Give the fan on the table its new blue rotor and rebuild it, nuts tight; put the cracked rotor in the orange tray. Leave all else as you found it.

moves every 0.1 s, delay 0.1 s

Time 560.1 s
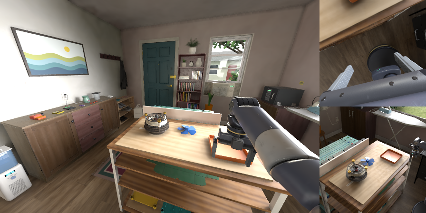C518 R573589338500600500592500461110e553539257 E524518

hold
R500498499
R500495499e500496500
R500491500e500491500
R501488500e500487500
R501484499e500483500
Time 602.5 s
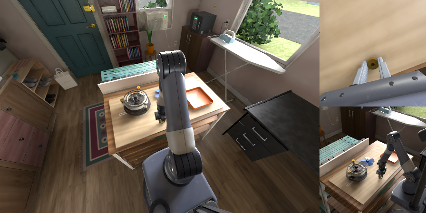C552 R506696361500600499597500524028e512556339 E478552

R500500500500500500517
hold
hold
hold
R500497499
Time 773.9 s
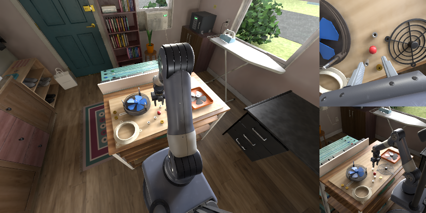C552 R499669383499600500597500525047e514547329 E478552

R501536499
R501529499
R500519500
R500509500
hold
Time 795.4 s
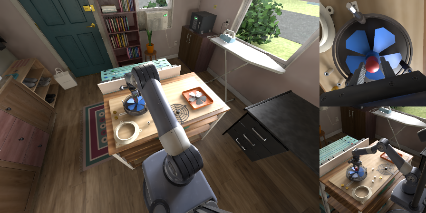C552 R451674400500600500448500585041e488569340 E478552

R501499500500445500500
R501499499500445501500
R501499499500447501500
R501499499500451500500
R501499499500470500500
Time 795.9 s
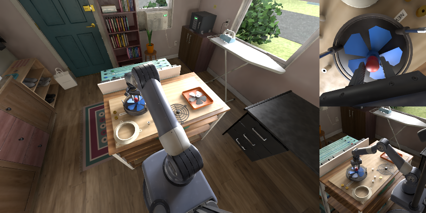C552 R451674400500600500400500498041e488569340 E478552

hold
R501499500
R501499500501500500500
hold
hold
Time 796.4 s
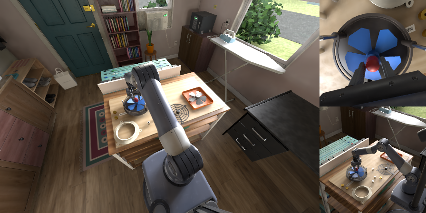C552 R451674400500600500404500472041e488569340 E478552

R501500499500500500494
hold
R500499499500500500494
R500499499500500500494
R501499500500500500494
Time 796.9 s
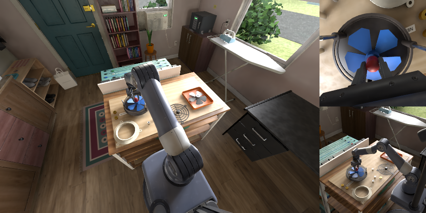C552 R451674400500600500404500472032e488569339 E478552

hold
R501499500500504500494
R501499500500522500500
R501499500500542500500
R501499500500551500500
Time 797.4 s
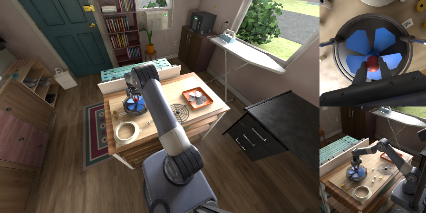C552 R451674400500600500400500494031e488569340 E478552

R501499500500555500500
R500499500500556500500
R500499500500555500500
R500499500500555500500
R500499500500556500500
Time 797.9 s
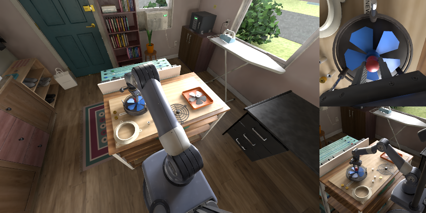C552 R451674400500600500443500582031e488569340 E478552

R500499500500555500500
R500499500500555500500
R500499501500555500500
R500499501500554500500
R500499501500555500500
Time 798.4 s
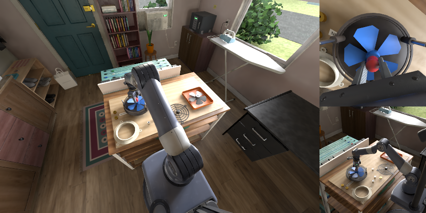C552 R451674400500600500541500591031e488569340 E478552

R500499501500556500500
R500499501500555500500
R500499501500556500500
R500499501500555500500
R501499502500555500500
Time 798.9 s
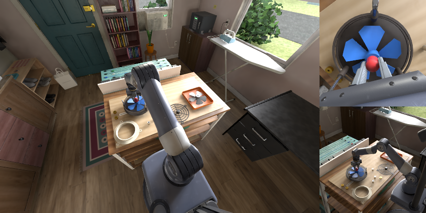C552 R451674400500600500599500511031e488569340 E478552

R501499502500556500500
R501499502500556500500
R501499501500555500500
R501499501500555500500
R501499501500554499500
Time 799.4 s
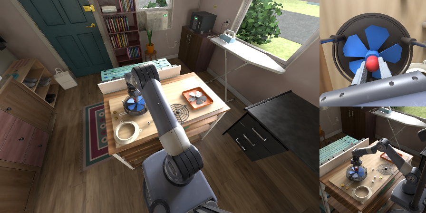C552 R450674400500600500560500420031e488569340 E478552

R502499501500556499500
R502499501500556500500
R502499501500555500500
R502499500500555500500
R502499500500550500500
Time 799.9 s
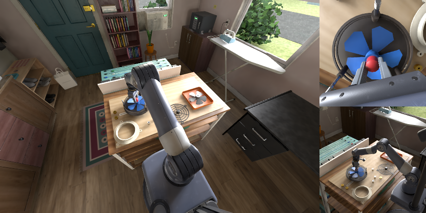C552 R450674400500600500462500407031e488569340 E478552

R502499500499531500500
hold
R501499500500502500500
hold
hold
